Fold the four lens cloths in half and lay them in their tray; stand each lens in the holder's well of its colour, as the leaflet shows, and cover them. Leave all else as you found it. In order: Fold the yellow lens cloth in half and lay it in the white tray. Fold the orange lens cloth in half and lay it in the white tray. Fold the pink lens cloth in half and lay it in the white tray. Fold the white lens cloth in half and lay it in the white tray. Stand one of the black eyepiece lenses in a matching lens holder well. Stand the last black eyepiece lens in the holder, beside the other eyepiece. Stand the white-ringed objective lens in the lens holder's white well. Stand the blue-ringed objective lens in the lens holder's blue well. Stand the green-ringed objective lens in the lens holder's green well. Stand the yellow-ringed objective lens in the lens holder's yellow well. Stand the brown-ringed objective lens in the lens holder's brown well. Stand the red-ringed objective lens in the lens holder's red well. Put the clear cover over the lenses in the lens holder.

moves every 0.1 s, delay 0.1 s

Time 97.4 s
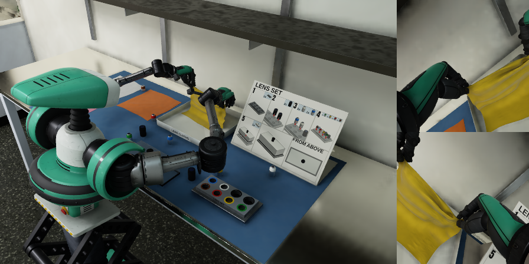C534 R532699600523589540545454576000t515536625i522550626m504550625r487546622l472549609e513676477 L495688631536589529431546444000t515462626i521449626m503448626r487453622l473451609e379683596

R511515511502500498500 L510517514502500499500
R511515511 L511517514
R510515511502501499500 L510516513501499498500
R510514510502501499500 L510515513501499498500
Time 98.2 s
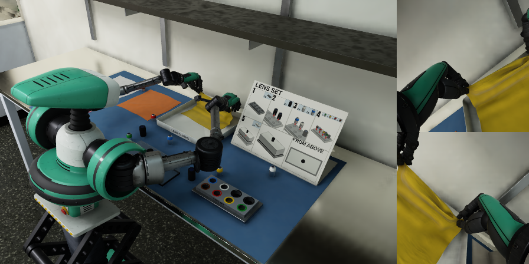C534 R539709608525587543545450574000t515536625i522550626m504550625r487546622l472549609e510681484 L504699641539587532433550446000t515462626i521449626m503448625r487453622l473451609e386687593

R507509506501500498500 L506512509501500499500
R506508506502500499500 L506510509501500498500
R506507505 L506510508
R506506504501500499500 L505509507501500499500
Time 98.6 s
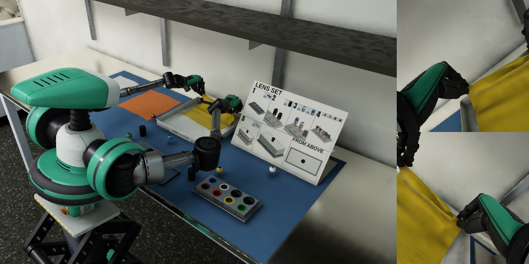C534 R542712611526585545544448573000t515536625i522551626m504550625r487546622l472549609e508683487 L507704644540586532434552446000t515462626i521449626m503448625r487453622l473451609e389688592

R504505503 L504507506
R503504503 L503506505
R502503502 L502503504
hold
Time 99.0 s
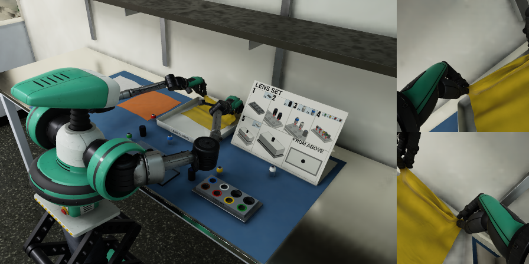C534 R543714612527585545544448573000t515536625i522551626m504550625r487546622l472549609e507684489 L508706646541585533434552446000t515462626i521449626m503448625r487453622l473451609e391688591

L500500500
hold
hold
R498500498 L497500499
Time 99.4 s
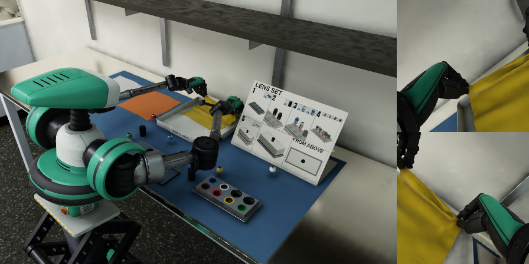C534 R543714612527585545544448573000t515536625i522551626m504550625r487546622l472549609e507684489 L508706646541585533434552446000t515462626i521449626m503448625r487453622l473451609e392688590

R497500496 L495500497
R495500495 L493501495
R494501494 L492502494
R493502494 L491504493
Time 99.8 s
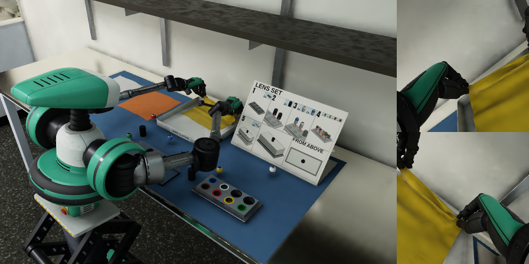C534 R541714611527585545544447573000t515536625i522551626m504550625r487546622l472549609e508684487 L506707644541585533434552446000t515462626i521449626m503448625r487453622l473451609e388690592

R492503493499500501500 L490505493
R492503493 L489507492500500501500
R492503493 L489508492
R492504493499500500500 L489509491499500501500
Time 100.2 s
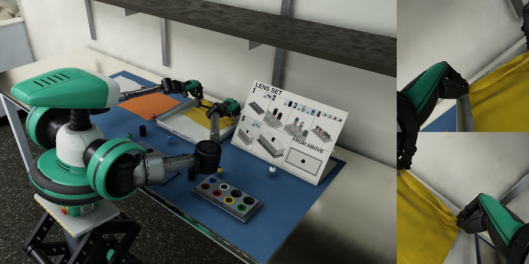C534 R538716608526586544544448573000t515536625i522551626m504550625r487546622l472549609e509685484 L502710641540585533434552446000t515462626i521449626m503448625r487453622l473451609e383692593

R492505492 L489511491
R493506493 L490512492
R493507493499500501500 L491513492499500501500e489504502
R494506494 L492513493
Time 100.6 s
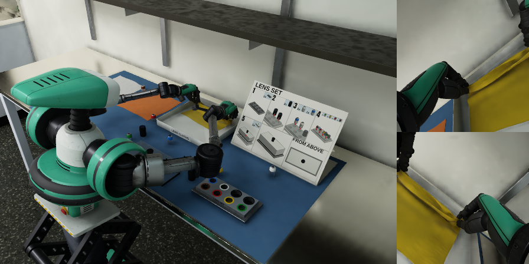C534 R535718605526586544544449574000t515536625i522551626m504550625r487546622l472549609e510687481 L499714638540586532433551446000t515462626i521449626m503448625r487453622l473451609e379695594

R495506495 L492512494
R496505496 L493511495
R497504496 L495508496
L497504498
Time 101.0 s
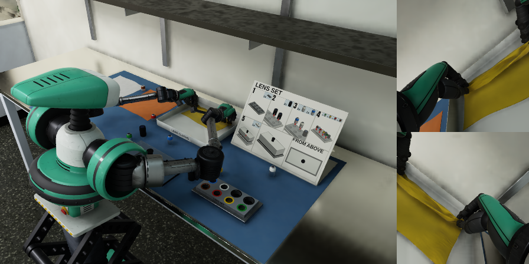C534 R533720604526586543545450574000t515536625i522551626m504550625r487546622l472549609e511688479 L496719636539586531433550446000t515462626i521449626m503448625r487453622l473451609e376697594

R500500499499500500500
hold
hold
R500500499
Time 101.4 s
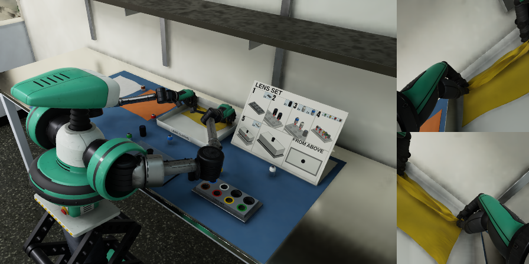C534 R533721604525587543545450574000t515536625i522551626m504550625r487546622l472549609e511688479 L496719635539586531433550445000t515462626i521449626m503448625r487453622l473451609e375697594

Rt501509497i499496498m500500499r500503500l500502501 Lt501488496i500505498m501501499r500497500l499498501
Rt500498499i500511502m500511501r499514502l498512502 Lt500501499i500493501m500490501r499486502l497490502
Rt500485500i500521501m500524502r499522501l499524501 Lt500516499i500481501m500479500r499479501l498478502
Rt500479500i500523499m500526501r500523500l500524500 Lt500521498i499477500m500482500r500474500l500477500
Rm500516499r501514499 Li500480498m500488499r501482498
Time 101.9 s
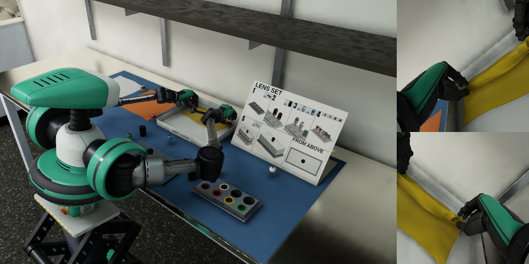C534 R533721603526587543545450574036t515522625i521572626m504574627r487570623l471573610e511688479 L496719636539587531433550445033t515478625i521431626m504429625r486429623l471428611e375697594

Rr501509499l502509499 Lt500509499m500492500l502493499
Rr500506499 Ll501494499
hold
hold
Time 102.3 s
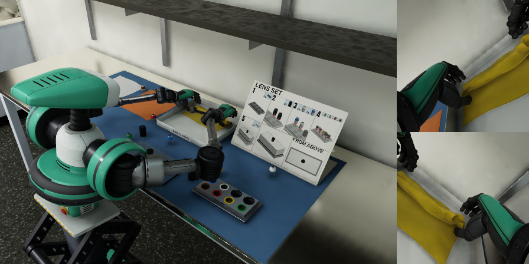C534 R533721603526587543545450574045t515517624i521576625m504577625r487577622l472579610e511688479 L496719636539586531433550445045t515483624i521423625m504423626r487423621l472422609e375697594

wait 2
R499499499 L499499499
hold
R499498499 L499499499
R499498499
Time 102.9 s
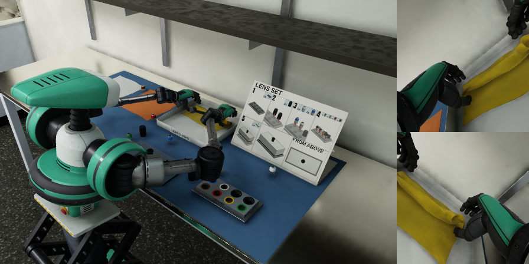C534 R533720603526587543545450574045t515516624i521576625m504577625r487578621l473579610e511688479 L496719635539586531433550446045t515483624i521423625m504423626r487423621l472421609e375697594

L499499499
R499499499
R499499499 L499499499
R499498499
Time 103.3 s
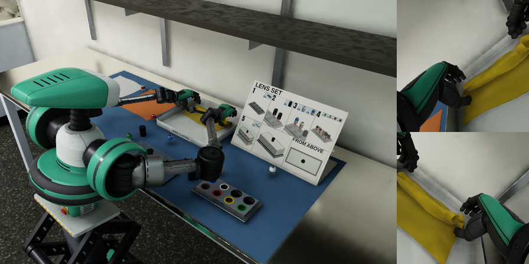C534 R533720603526587543545450574045t515516624i521576625m504577625r487578621l473579610e511687479 L495719635539587531433550445045t515483624i521423625m504423626r487423621l472421609e375697594

L499499499
R499499499
hold
L500499499
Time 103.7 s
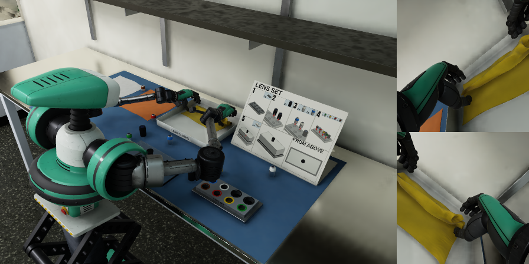C534 R532720603526587543545450574045t515516624i521576625m504577625r487578621l473579610e511687478 L495719635539587531433550445045t515483624i521423625m504423626r487423621l472421609e375697594

hold
hold
L500499500
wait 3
R500496500t500501500r500499500 L500497500499500501500
R500493500498499501500t500502500r500498500l500499500 L501494500499500502500t500499500m500501500r500501500l500501500
R500490500497499502500i500499500m500499500 L501492500498500503500i500501500
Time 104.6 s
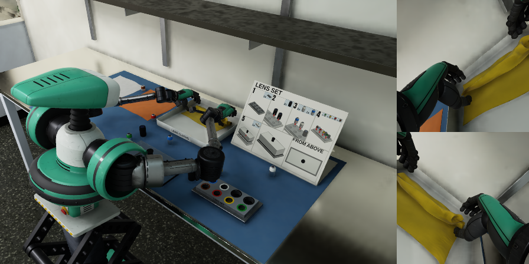C534 R532719603525587542544451575044t515517624i521576625m504577625r487577622l473579610e511686479 L495718635538587531432549445045t515483624i521423625m504423626r487423621l472421609e375696594

R500490501496500503500t500502500i500498500m500498500r500498500 L502491500497501504500t500498500i500502500m500502500r500502500l500502500
R500490501495500503500t500504500l500498500 L503491501496501505500t501495500
R501490502494499504500t500501500i500498500m500498500r500498500l500499500 L504491502495501506500t500498500i500502500m500502500r500502500l500502500
R502492502493499504500t500503500l500498500 L504493503495500507500t500498500i500502500
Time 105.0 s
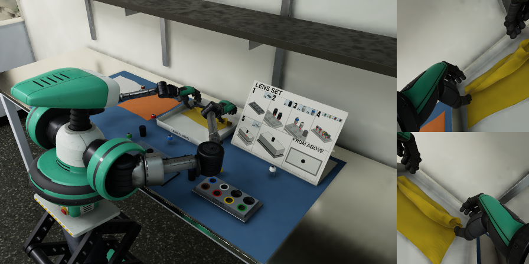C534 R533715603521591536546458578039t515520624i521574625m504575625r487575622l472577610e511682481 L496715635532591526429541443039t515480624i521425625m504425625r487425621l472423609e379692594

R501493503492499504500t500506499i499496499m500498499r500498500l500497500 L505493502495501507500t500495499i500504499m500503499r500502500l500502500
R501496503492499505500t499500500i499500500m500499500 L506497503494501507500t500499500i500501500m500501500
R502497503492499505500t500503500i500498500m500498500r500498500l500497500 L506498504493501507500t500496500i500502500m500502500r500503500l501503500
R502500504491499505500t500499501i500500501l500499500 L507500504493501508500t500501501i500500501r500502500
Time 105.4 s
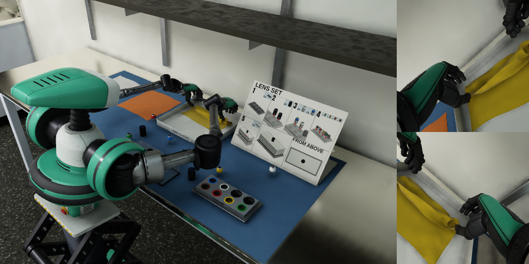C534 R533714604514596526547471583035t515523624i521573625m504573625r487573622l472574610e509678486 L498713636523596518425529441034t515477624i521428625m504427625r487427621l472425609e386688593

R502500504491499505500t500502500i500499500m500499500r500498500l500498500 L508500505494501508500t500498500i500501500r500502500l500502500
R503501504491499504500t500506499i500497500m500498500 L508501506495501508500t500494499i500504500m500502500l500501500
R503501504492500504500t500501500i500499500m500500501r500498500l500498500 L508501505495501507500t500498500i500502500m500501500r500501500l500501500
R502501504494500503500t500504500i500497500m500499500 L507501504495500506500t500495499i500503499m500502499l500501500
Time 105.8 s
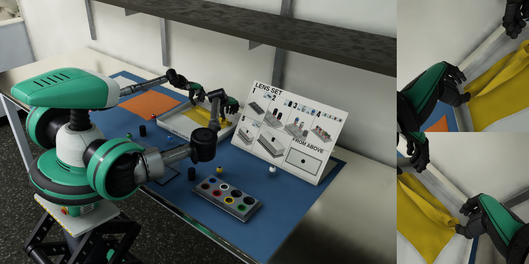C534 R534714605508599514548484586029t515527624i521570625m504571625r487571621l472572610e505676493 L501714638513599510421516440028t515473624i521431625m504430625r487429621l472427609e397683589

R501502503495500503500t500497501i500499500m500498500 L505501503496500504500t500503501i499500500m500501500
Rt500498500 L502501501498500503500i500499500
R500500500 Li500499501
hold
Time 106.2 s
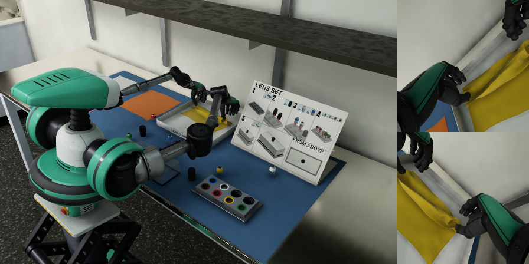C534 R534715606505599509548490587030t515525624i521569625m504569625r487570621l472572610e502675497 L502714639508599506421510440030t515475625i521430626m504431625r487430621l472428609e403680585

L500500500
hold
hold
R499500501499499500500 L499501500499501500500
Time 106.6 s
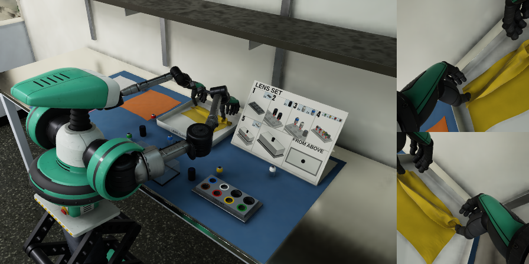C534 R534715606505599509548489587030t515524624i521569625m504569625r487570621l472572610e502675497 L502714639508599506421510440030t515476625i521431626m504431625r487430621l472428609e403680585

R498501502498498501500 L499502500499502501500
R496502503497497502500 L499504501498503503500
R496503503497497502500 L500504501498503503500
R496504503496497501500 L500505500498503503500
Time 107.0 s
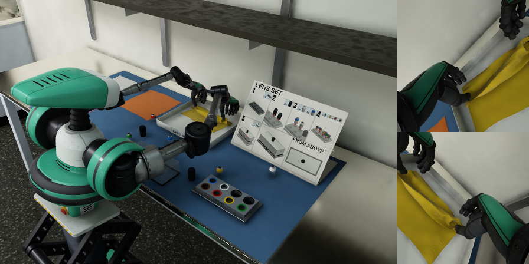C534 R533716607503600506545493589030t515524624i521569625m504569625r487570621l472572610e500675500 L502716640505600504418506442030t515476625i521431626m504431625r487430621l472428609e406679583

R496505503496497501500 L500506500498503503500
R495505503497497501500 L499506500498503503500
R496506502 L499507499
R498507500 L499507499
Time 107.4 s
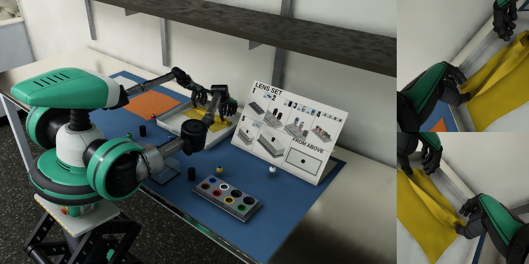C534 R531719607501600502542498591030t515524624i521569625m504569625r487570621l472572610e496676504 L501718640502600501416502445030t515476625i521431626m504431625r487430621l472428609e411676578

R499507500500500500500 L499508500
R499507500 L500507500
R499508500 L500507500
R499508499 L500505499
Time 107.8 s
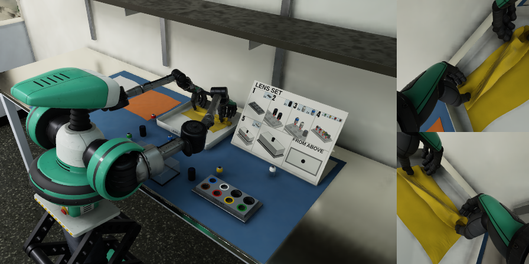C534 R531721608501600502542498591030t515524624i521569625m504569625r487570621l472572610e497677503 L501721640502600501416502445030t515476625i521431626m504431625r487430621l472428609e410678579

R500508499 L499505500
R500507499 L499504500
R500506500 L500505500
R500503500 L500505500t500501500
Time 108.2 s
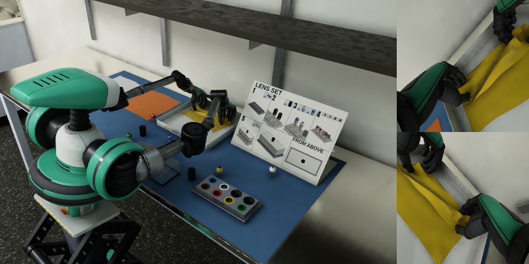C534 R531724607501600502542498591030t515524624i521569625m504569625r487570621l472572610e497678503 L501722639502600501416502445029t515475624i521431626m504431625r487430621l472428609e410679579

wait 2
Lt501502500
hold
L500504501
R500501501 L500502501t501503501
R500501500t500496500i500503500m500503500r500503500l500503500 L499501501t501506501i500497499m500498500r500498500l500498500
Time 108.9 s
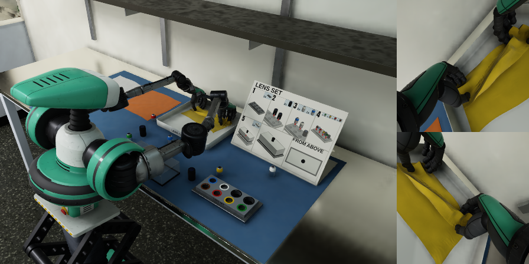C534 R531725607501600502542498591030t515524624i521569625m504569625r487570621l472572610e497679503 L501722639502600501416502445029t515475624i521431626m504431625r487430621l472428609e410679579

R499501498 L499501500t501506501
R499501497t500493501i500505500m500505500r500505500l500505500 L498501499t501508501i500496500m500495500r500496500l500496500
R498501496t500493501i500504500m500504500r500504500l500504500 L497501498t501508500
R498501496t500491501i500505500m500505500r500505500l500505500 L496501498t501509500i500496500m500495500r500495500l500495500
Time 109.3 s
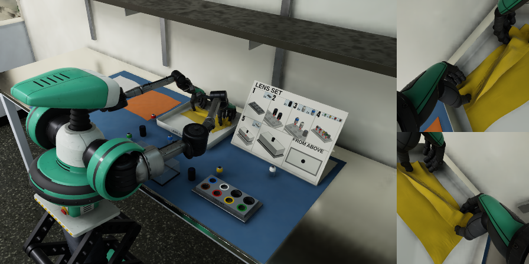C534 R530724606501600502542498591039t515520625i521574625m504574625r487575622l472577610e498679501 L501722639502600501416502445040t516481625i521427625m504426625r487426621l472424609e407680581

R499501496t500491500i500504500m500504500r500504500l500504500 L497501499t500507500
R499502497t500491500i500503500m500503500r500503500l500503500 L497501499t499508500i500495500m500496500r500496500l500495500
R498502496t499490499i500505500m500505500r500505500l500505500 L497501499r500497500
R498502496 L497501498t499507499i500495500m500495500r500495500l500495500
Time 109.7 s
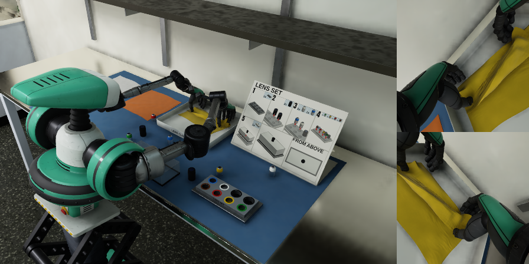C534 R529725605501600502542498591054t516511624i521580625m504580625r487581622l472583610e500679499 L499722638502600501416502445053t516489624i521421625m504421625r487421621l472418609e404682583

R499501496t499490499i500506500m500506500r500506500l501504500 L497501499t498505499
R499501496t499492499l501504500 L497500499t498507499i500495500m500495500r500495500l501496500
R499501496t499490499i500505500m500505500r500506500l500504499 L497500499t498505500
R499501496t498492500i500505500m500505500r500505500l500504499 L497500499t498506500i500495500m500496500r500496500l500496500
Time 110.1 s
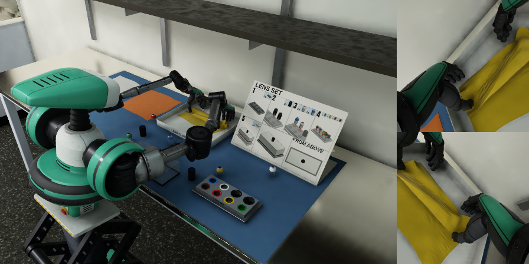C534 R529725604501600502542498591067t516503623i521585625m504585625r487586622l472589609e502679497 L498722638502600501416502445064t516495624i521416625m504416625r487416621l473414609e402683585

R499501496t498492500i500506500m500506500r500505500l500504499 L498500498i500497500
R498501496t498492500i500506500m500506500r500505500l500507498 L498500498t498505500i500496500m500495500r500495500l500498500e494499504
R498501496i500505500m500505500r500505500l500506498 L497500498i500497500l500498499
R499500496t498493499i500505500m500505500r500506500l500505498 L497499499t499505500i500495500m500495500r500495500l500496498
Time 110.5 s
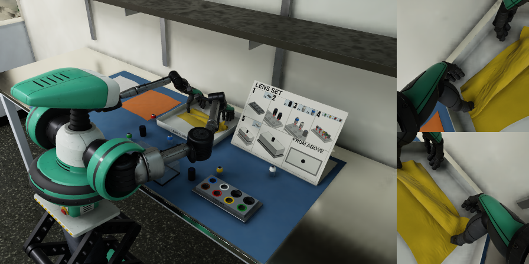C534 R528725602501600502542498591083t515495624i521593626m504593626r487593622l473594608e503679496 L497722637502600501416502445073t515499624i521412625m504411625r487411621l472411609e400683587

R499500496i500504500m500504500r500505500l499504498 L497500498t499504500
R498500497t499494499i500506500m500506500r500506500l500505498 Lt499505500i500495500m500496500r500496500l500493498
R498500497l500504498 L497500499i500497500
R498500497t500495499i500505500m500506500r500505500l499506497 L497499498t500504500i500496500m500495500r500495500l499494497
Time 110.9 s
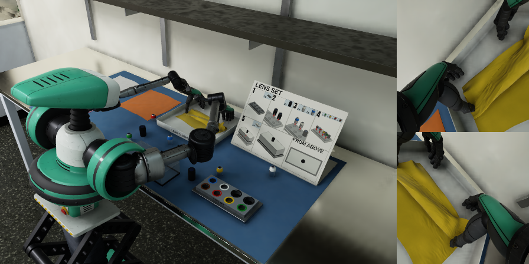C534 R528725601501600502542498591096t514488623i521600625m504599626r487600622l473598606e504679494 L496722636502600501416502445083t514505624i521406625m504407625r487406621l473406607e398684588

R499500496i500503500r500504500 L497499498
R498500496t500497499i500504499m500505500r500505500l499505497 L497500498t500504500i500496500m500495500r500495500l500497499
R498500496t500498499i500503499m500504500r501504500l500505497 L497500498t501500500i500497500l500497499
Lt501498500
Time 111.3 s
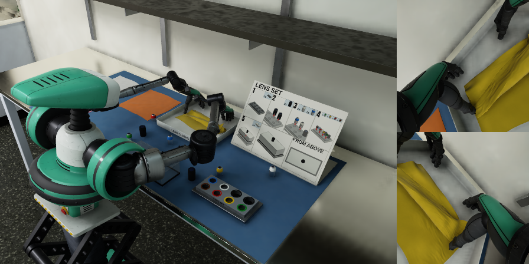C534 R527725599501600502542498591096t515485622i521604625m504605626r487606622l472601604e505679492 L495722636502600501416502445092t514509624i521401625m503401625r487401621l472401605e396685589

Rt500500499r500501500
Rt500502501
Rt501503502
R499499499
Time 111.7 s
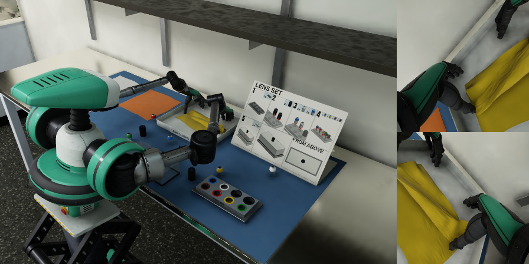C534 R527725599501600502542498591096t515486622i521606624m504606626r487607622l473602603e506679492 L495722635502600501416502445090t515506624i521401625m503401625r487400621l472402606e396685589

hold
Rt500502501
Rt500502501l499502499
R500496500 L499497499
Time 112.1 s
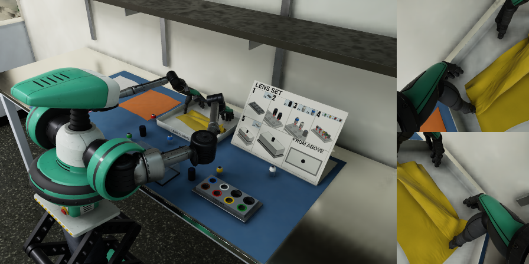C534 R527725599501600502542498591096t515487623i521606624m504606626r487607622l473603603e506679491 L495722635502600501416502445090t515506624i521401625m503401625r487400621l472402606e396685589

R500493500r500498500l499500500 L499494499t500498500i500501500m501501500r500501500l500499500
R500489500501500500500t500505501i500497501m500499500r500494500l500497502 L499491500501499499500
R499487499501501500500t500503501i500498501m500498500r500498500l500499501 L500489500t500497500i500502500m500503500r500503500l500501500
R499485499502501499500t500504501i500499500m500499500r500497500l500498501 L499488499501499499500t500494501i500502500m500501500r500506500l500504502
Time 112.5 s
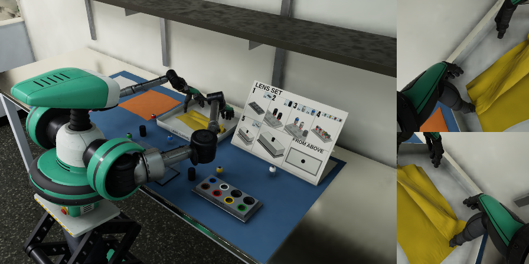C534 R527721599501600503543497590096t515492624i521603625m504605626r487603622l472602604e506678491 L495719635503600502417503445085t515503624i521403626m504403625r487402621l472402606e395684589

R498485499t500503500i500497500m500498499r500498500 L499488499501499499500t500496500m500502500r500502500l500499499
R499486499501501499500i500497500m500496500r500496500l500498501 L499489499501499498500t500497500m500501500r500502500l500502501
R499487498501501500500t499504500i500497500m500493500r500496500l500498501 L499489498t500494501i500503501m500502500r500504500l500504502
R499489498502501500500t499505500i500496499r500496500l500497501 L498490497501500499500t500497500i500504500m500505500r500505500l500504502
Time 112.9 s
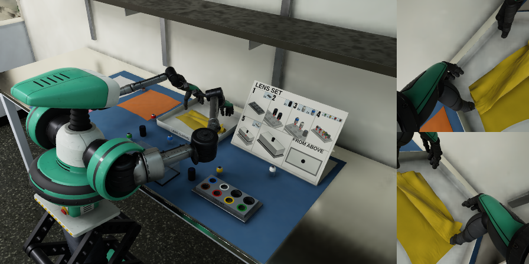C534 R526716599502600504544495590087t515496624i521595627m504601625r487599622l472597606e507676490 L495715635504600503417505444079t515498625i521404626m504404625r487406621l473406608e394683590

R499490497t500507500i500497498m500494500r500493500l500495502 L497490496501499499500t500496500i500507500m500507500r500505500l500504502
R498490497501501499500t500506500i500497498m500490500r500490500l500495502 L495491494501499499500i500509499m500510500r500505500l500505501
R498491496t500506500i500494499m500488500r500494500l500494501 L494492493501499499500t500495500i500510500m500506500r500508500l500507501
R498493496501500499500t500509500i500489500m500488500r500492500l500495500 L493494492t500490500i500510500m500509500l500505500
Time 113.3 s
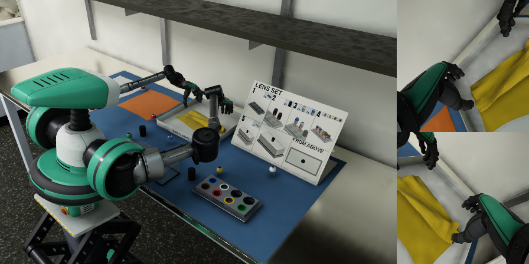C534 R526712597503600506545493589068t515504624i521588626m504587625r487589622l473587610e508674488 L493711632506600505418508443062t515493625i521417626m504414625r487415621l473414609e390683592

R499494495t500511500i500489500m500488500r500489500l500495500 L493495491500500499500t500489500i500506500m500507500r500507500l500507500
R498495496501500500500t500511500i500489500m500488500r500488500l499494499 L494495491500500499500t500490500i500505500m500511500r500510500l500509500
R498496496t500510500i500489500m500489500r500488500 L494496492t500490500i500507500m500506500r500507500l500506500
R499497497t500510500i500495500m500495500r500495500 L495498493t500492500i500505500m500505500r500505500l500504500
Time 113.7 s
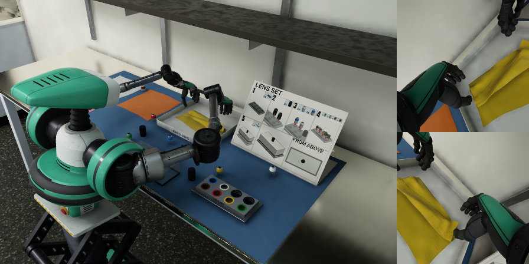C534 R525710596503600507544492589040t515518625i521573626m504573626r487575622l473578610e509674486 L490710629507600505418508443039t515479625i521425626m504425625r487425621l472423609e386684594

R500498497501501500500t500508500i500494500m500495500r500495500l499495499 L495499494500500500500t500497500i500506500m500505500r500505500l500504500
Rt500502499i500496499m500498499r500496500l500494500 Lt500498500i500505500m500505500r500505500l500504500
R499500499500500500500t500501500i500497500m500498500r500498500l500500499 Lt500498500i500502500m500501500l500503500
Rt500501500i500499500r500498500l500498500 Lt500492498i500503499m500501499l500502500
